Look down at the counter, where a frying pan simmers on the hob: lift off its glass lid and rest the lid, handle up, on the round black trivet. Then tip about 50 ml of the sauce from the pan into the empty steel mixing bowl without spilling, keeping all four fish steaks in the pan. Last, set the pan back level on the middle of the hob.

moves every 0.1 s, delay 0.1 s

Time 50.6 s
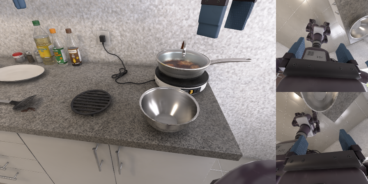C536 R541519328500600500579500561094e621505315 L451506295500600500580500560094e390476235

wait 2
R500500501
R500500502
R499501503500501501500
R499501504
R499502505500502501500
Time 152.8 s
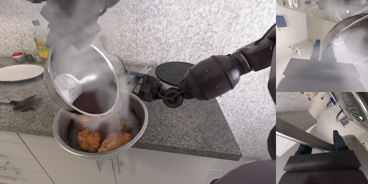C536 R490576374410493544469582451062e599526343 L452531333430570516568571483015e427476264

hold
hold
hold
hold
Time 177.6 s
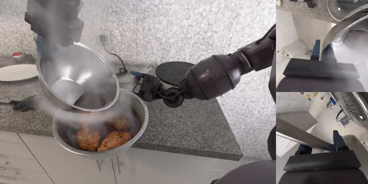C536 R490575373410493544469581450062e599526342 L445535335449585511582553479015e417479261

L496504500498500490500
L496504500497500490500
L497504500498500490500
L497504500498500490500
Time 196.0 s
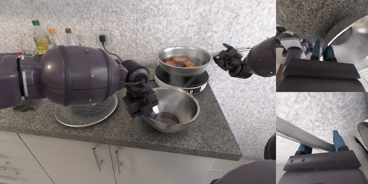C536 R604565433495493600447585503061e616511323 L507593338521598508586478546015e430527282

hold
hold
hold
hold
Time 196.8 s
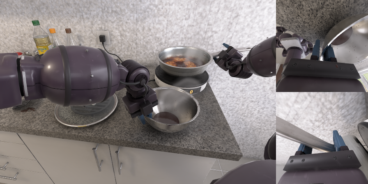C536 R604565433495493600447585503061e616511323 L507593338521598508586478546015e430527282

hold
hold
hold
hold
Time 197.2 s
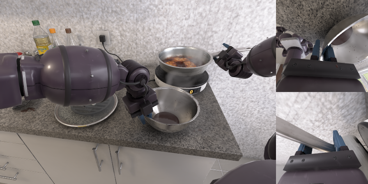C536 R604565433495493600447585503061e616511323 L507593338521598508586478546015e430527282

hold
hold
hold
hold
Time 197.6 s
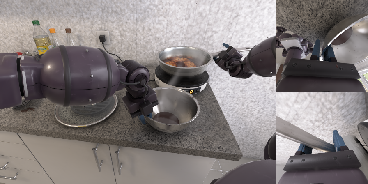C536 R604565433495493600447585503061e616511323 L507593338521598508586478546015e430527282

L500499499501500500533
hold
hold
hold
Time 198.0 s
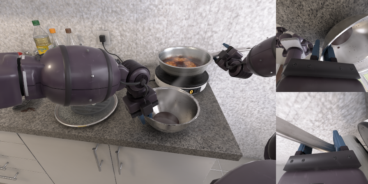C536 R604565433495493600447585503061e616511324 L507593338520598509586478545023e430526283

R499496499 L499500499
hold
hold
hold
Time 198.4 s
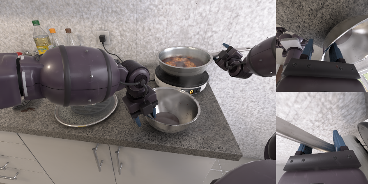C536 R604565433495493600447585503061e616511324 L507593338521597509586478545048e430526282

hold
hold
hold
R500498499
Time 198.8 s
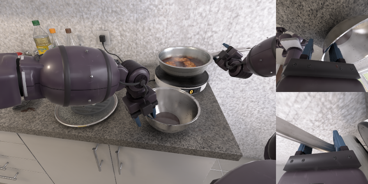C536 R604565433495493600447585503061e616511324 L507593338521597509586478545048e430526282

R500501499500500509500
R501506499500500510500 L499496499
R502509500499500511500 L498491498
R503510500499500511500 L497483498
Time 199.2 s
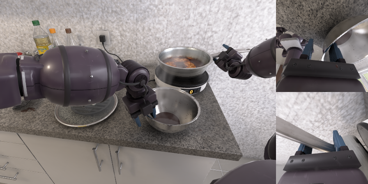C536 R604567433495492600446584504061e616512324 L506593338521597509586478545048e429526282

R503510500499501511500 L495475497500500500503
R502508500 L492470496
R501507500 L489468493500499500507
R501503499500499506500 L481469490500498500500
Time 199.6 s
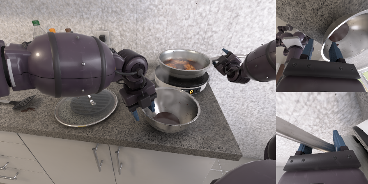C536 R605573434496493600442581503061e615515327 L504584337521597509586478545048e427521281

R500502498 L473471486500496500509
R500503498500500503500 L466475482500495500500
R499505498500499502500 L462478480499494500507
R499506498500499501500 L461479480499494500500
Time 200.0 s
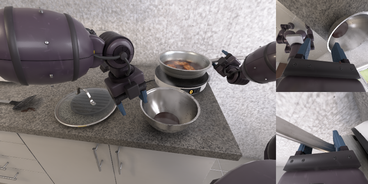C536 R606574434496493600442581503060e615516328 L495573332520597510584478549063e416513276

R498507498 L460479480499494500508e464481475
R498507499499500502500 L460479480500494500500
R497507499 L460478480500494500508
L460479481500494500500
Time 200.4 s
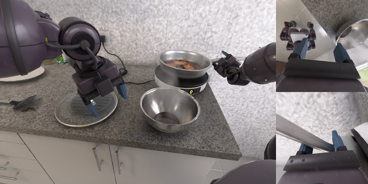C536 R606575434496493600443582504056e614517328 L479565324519597512579477556078e401506266

R497506499 L460479481499494500505
L463480482499494500500
L467482484499495500500
L476486488500496500500e485490478
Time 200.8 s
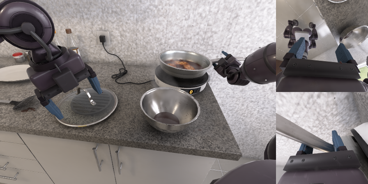C536 R606575434496493600443582504056e615517328 L463556316519597513574477563091e388502254

L484491493500497500500
L492495496
hold
R497506499499499502500
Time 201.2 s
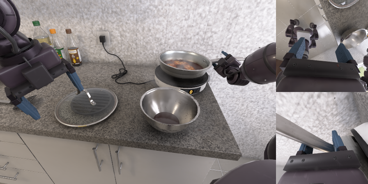C536 R606575434496493600443582504056e614517328 L455552312518597514571477566091e383500247

hold
hold
hold
hold
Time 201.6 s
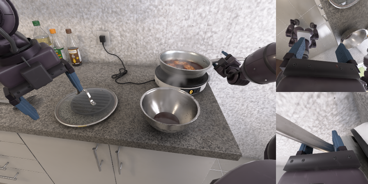C536 R606575434496493600443582504056e614517328 L455552312518597514571477566091e383499247

L500500502
hold
hold
hold
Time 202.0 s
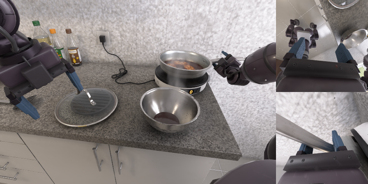C536 R606575434496493600443582503056e614517328 L455552312518597514571477566091e384500247

R500500500500500500500
hold
hold
hold
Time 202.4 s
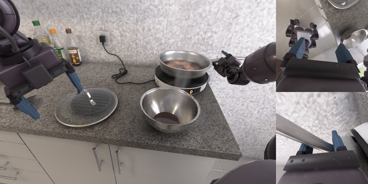C536 R606574434495493600445583503056e615516328 L456553312518597514571477566091e384499247

hold
R500500500500500500500
hold
hold
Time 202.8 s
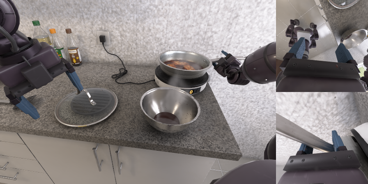C536 R606574434495493600446584503056e615516328 L456552312518597514571477566091e384499247

hold
R501502500500500502532
hold
hold
